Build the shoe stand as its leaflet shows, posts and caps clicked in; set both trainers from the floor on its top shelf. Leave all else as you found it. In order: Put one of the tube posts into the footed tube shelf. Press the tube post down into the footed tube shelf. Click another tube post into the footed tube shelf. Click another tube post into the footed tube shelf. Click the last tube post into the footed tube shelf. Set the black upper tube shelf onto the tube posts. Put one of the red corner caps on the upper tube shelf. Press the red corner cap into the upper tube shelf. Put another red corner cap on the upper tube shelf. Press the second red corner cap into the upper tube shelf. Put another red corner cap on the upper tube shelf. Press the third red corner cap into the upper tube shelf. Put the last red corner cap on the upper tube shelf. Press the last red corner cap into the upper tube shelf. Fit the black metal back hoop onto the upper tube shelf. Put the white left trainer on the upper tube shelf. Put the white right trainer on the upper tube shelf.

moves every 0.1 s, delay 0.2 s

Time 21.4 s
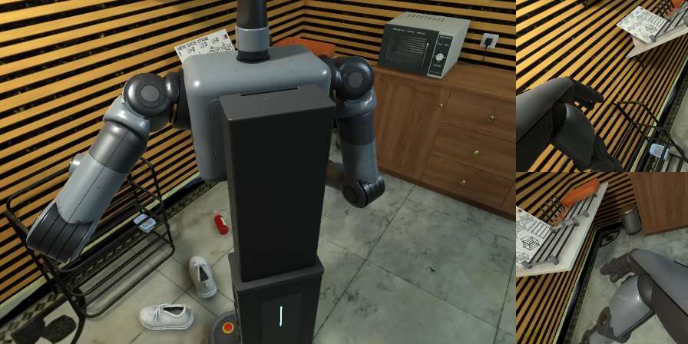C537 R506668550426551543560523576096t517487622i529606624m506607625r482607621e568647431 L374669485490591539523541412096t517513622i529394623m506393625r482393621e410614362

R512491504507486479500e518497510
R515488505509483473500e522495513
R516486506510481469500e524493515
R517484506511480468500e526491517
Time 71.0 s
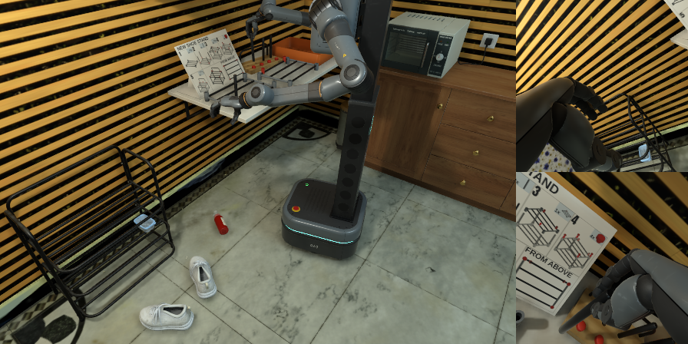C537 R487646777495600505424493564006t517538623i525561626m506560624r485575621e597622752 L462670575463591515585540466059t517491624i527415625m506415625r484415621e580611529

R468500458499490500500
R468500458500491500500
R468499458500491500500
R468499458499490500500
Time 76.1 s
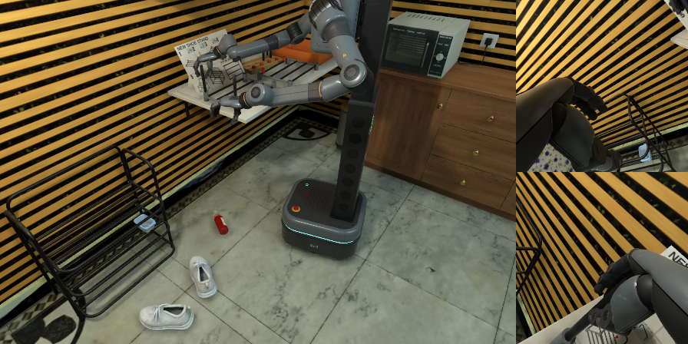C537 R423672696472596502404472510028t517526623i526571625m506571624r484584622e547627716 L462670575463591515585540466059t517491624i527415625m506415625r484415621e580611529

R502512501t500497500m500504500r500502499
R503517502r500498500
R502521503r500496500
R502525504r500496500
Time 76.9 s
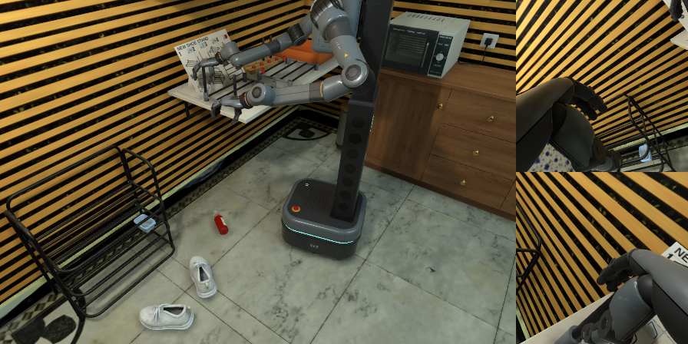C537 R423677696467594503406467509060t517508623i527585625m506585624r483593621e547628713 L463669574462591516585541466059t517491624i527415625m506415625r484415621e580611529

Rr500495500
hold
hold
R500504501r500499500
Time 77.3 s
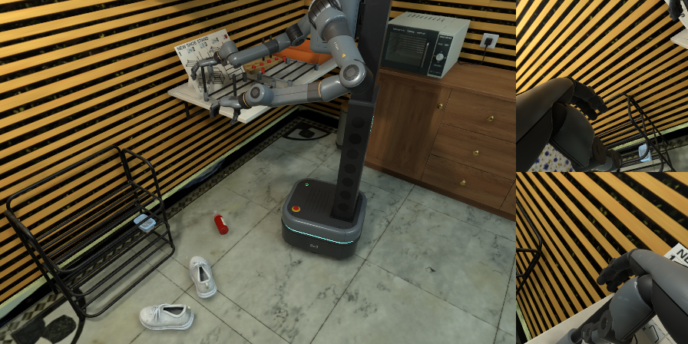C537 R422676695468595503406468508060t517508623i527585625m506585624r484588621e547628714 L462670575463591515585540466059t517491624i527415625m506415625r484415621e580611529

R499503501
R500502502
R501501502
R501497501t500505500i500497499m500496500r500496500
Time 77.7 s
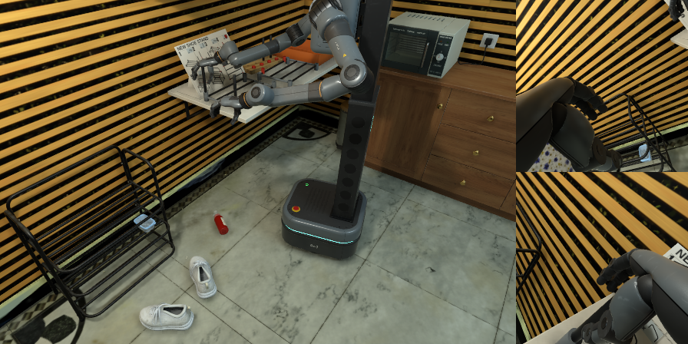C537 R422676695468595503406468508060t517508623i527585625m506585624r484586621e547628714 L462670575463591515585540466059t517491624i527415625m506415625r484415621e580611529

R502484501t500506500i499492499m500491500r501491500
R504468502500501500500t500506500i500495500m500495500r500495500
R506456501t500505500i499495500m500495500r500495500
R509451503500502499500t500504500i500496500m500496500r500496500e502492519 L501500500
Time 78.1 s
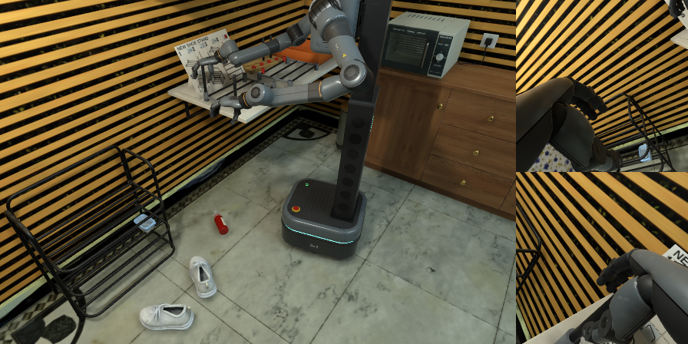C537 R423673696468595503406468509053t517512623i527581624m506582625r484582621e548628715 L462670575463591515585540466059t517491624i527415625m506415625r484415621e580611529

R513452510500503500500t500504500
R517461520500504501500t500506500i500497500
R522480533501507502500t500499500i500501500
R526494543501509504500t500503500i500498500m500499500
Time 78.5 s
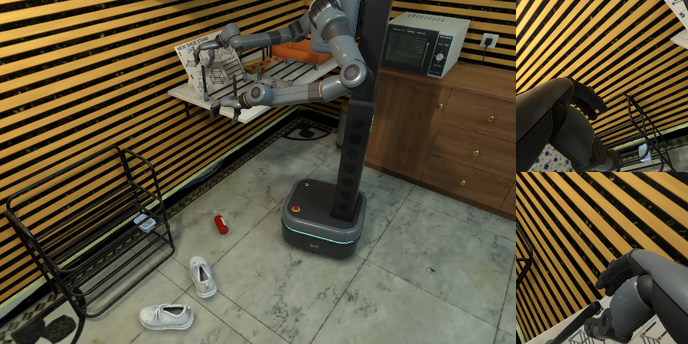C537 R427653698468595504406468512042t517517623i526575624m506576625r485576621e550626723 L462670575463591515585540466059t517491624i527415625m506415625r484415621e580611529

R527499547501509505500t500499500i500501500m500501500
R527500547502509504500m500501500e533507518
R527500546502510504500i500501500e532505517
R527500546501510504500e532504514
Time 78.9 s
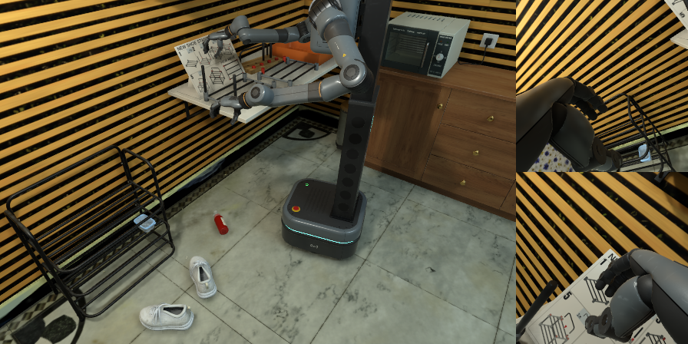C537 R437648715463593509410462522039t517519623i526574624m506575625r485575621e562630732 L462670575463591516585540466059t517491624i527415625m506415625r484415621e580611529

R527501546501510503500m500499500e531503512
R527501546500509501500
R527501546499509500500
R527501546499510499500
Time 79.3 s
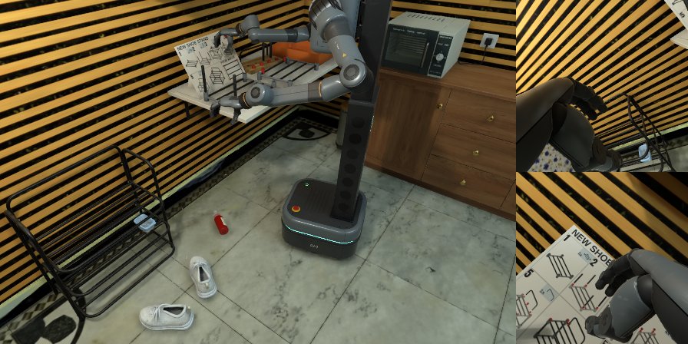C537 R449647735460590516417457534040t517518623i526575624m506576625r485575621e576632738 L462670575463591516585540466059t517491624i527415625m506415625r484415621e580611529

R526502546498510498500e522495511
R526502546497509497500e520492513
R526502546496509496500e518491512
R526502546496509496500e515490511
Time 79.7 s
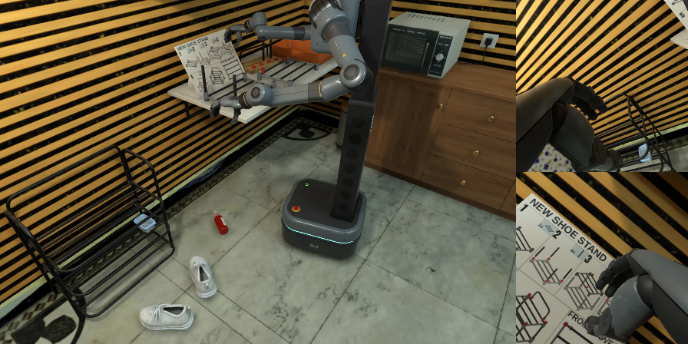C537 R461648756463591519422459547040t517518623i526575624m506575625r485575621e587630743 L462670575463591516585540466059t517491624i527415625m506415625r484415621e580611529

R526502546496509495500
R526502546496510495500
R526502546496510495500
R526502546496509495500
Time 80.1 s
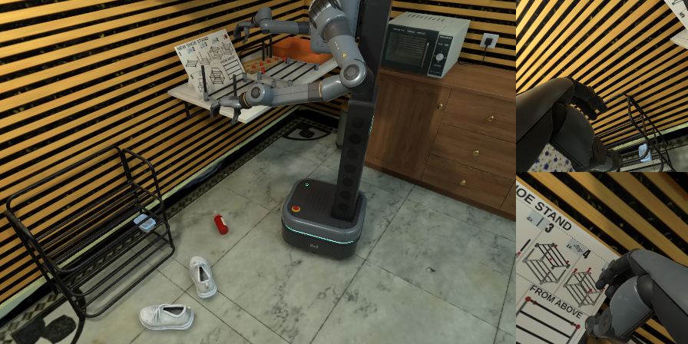C537 R473649776472594518427467559040t517518623i526575624m506575625r485575621e594626748 L462670575463591515585540466059t517491624i527415625m506415625r484415621e580611529

R526502546496509495500e508487510
R526503547496509495500e505486510
R526502547496509495500e503487509
R526502546496509495500e500489508
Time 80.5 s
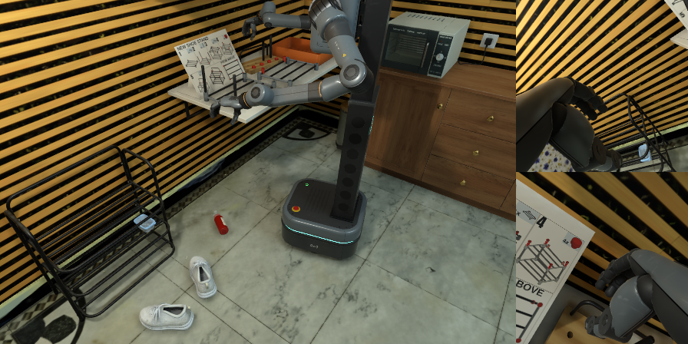C537 R485650797481597515434476571040t517518623i526575624m506575625r485575621e598621752 L462670575463591515585540466059t517491624i527415625m506415625r484415621e580611529

R526502546496510496500e498489508
R525502546496510496500
R525502546496509495500
R523507540497508495500
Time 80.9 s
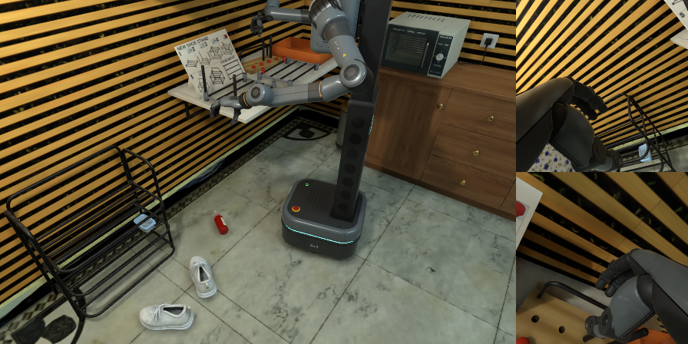C537 R496651817490599510444486581040t517518623i526575624m506575625r485575621e598616756 L462670575463591515585540466059t517491624i527415625m506415625r484415621e580611529

R514516525498505497500
R506521510
R502513502
hold
